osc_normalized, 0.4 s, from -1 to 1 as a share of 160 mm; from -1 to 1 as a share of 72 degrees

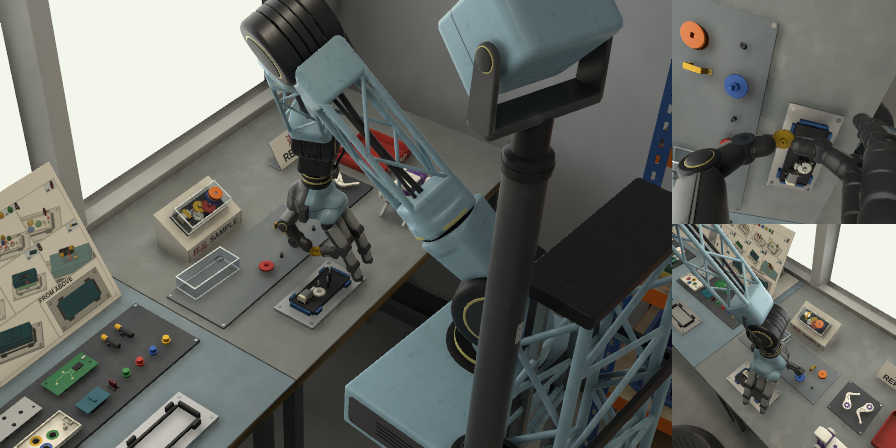R 573 -126 858, 0 0 -100, -95 -32 0, 18, tips 0 -22 158, 30 98 175, 0 19 161, -30 102 173. Camera -540 1043 2237, 52 -57 -63, -73 -68 1

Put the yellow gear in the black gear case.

[-0.266, 0.251, -0.016, -0.001, 0.003, -0.018, 0.96, 0.000, 0.000, 0.000, 0.000, -0.006, 0.004, 0.000, 0.000, 0.000, 0.000, -0.034, 0.013]
